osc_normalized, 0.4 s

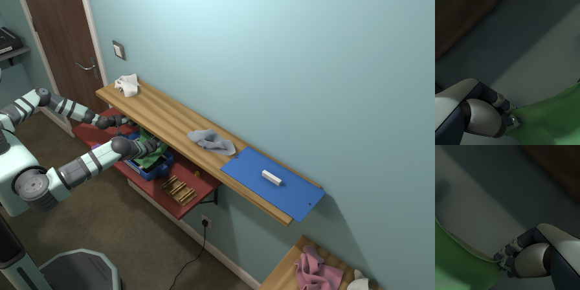R 698 -52 925, 54 22 -81, 82 10 57, 0, tips 10 41 103, 19 41 105, 1 41 106, -11 39 103. L 693 134 929, 56 -19 -81, -82 3 -57, 0, tips 11 -32 105, 18 -42 105, 3 -39 105, -11 -39 102. Base. Camera -49 -1132 2116, 53 50 -69, 69 -72 1

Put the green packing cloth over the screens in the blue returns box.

[-0.166, 0.008, -0.057, -0.029, 0.155, -0.002, 1.00, 0.000, 0.000, 0.000, 0.000, 0.000, 0.000, 0.000, 0.000, 0.000, 0.000, 0.000, 0.000, -0.171, 0.008, -0.058, 0.015, 0.154, 0.001, 1.00, 0.000, 0.000, 0.000, 0.000, 0.000, 0.000, 0.000, 0.000, 0.000, 0.000, 0.000, 0.000, 0.000, 0.000, 0.000]
